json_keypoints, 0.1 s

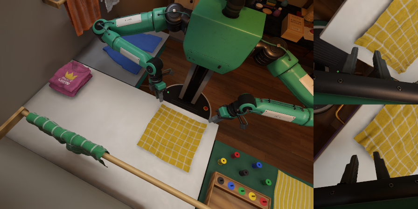R 384 -164 862, 23 35 -91, 50 76 42, 30. L 378 165 863, 22 -35 -91, 51 -75 42, 30. Base. Camera 871 -35 1664, -48 -14 -87, -42 90 9
{"right": {"points": [356.0, -206.1, 970.6, 371.5, -183.1, 851.3, 396.6, -145.5, 872.1]}, "left": {"points": [351.5, 207.4, 972.3, 390.4, 146.1, 873.6, 365.1, 183.7, 852.9]}, "base": [0.0, 0.0, 0.000]}

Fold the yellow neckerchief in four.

{"right": {"points": [364.8, -185.8, 965.9, 373.0, -173.4, 844.2, 402.1, -136.3, 860.2]}, "left": {"points": [361.1, 187.7, 967.1, 396.4, 137.3, 861.0, 367.9, 175.1, 845.4]}}
